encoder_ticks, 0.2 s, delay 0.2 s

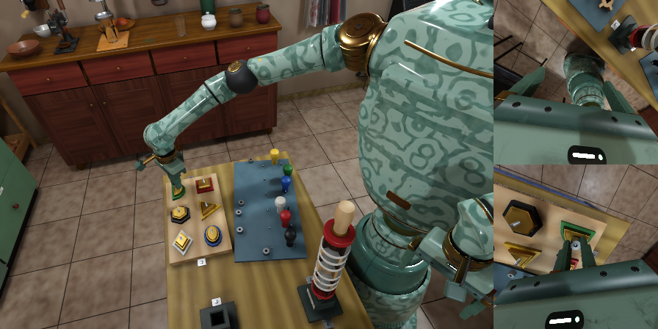R joints 65 52 -84 40 114 -76 2, 480 -563 63, -1 0 -100, 9 -100 0, 18. L joints 90 45 -104 142 102 -99 130, 282 157 220, 4 0 -100, 0 -100 0, 110. Torso joints 382. Base. Camera 687 140 810, -42 -58 -70, -78 63 -6
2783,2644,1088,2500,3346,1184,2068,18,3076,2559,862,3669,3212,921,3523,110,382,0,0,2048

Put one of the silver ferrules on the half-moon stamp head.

2775,2634,1091,2484,3344,1193,2057,0,3076,2559,862,3669,3212,921,3523,110,382,0,0,2048
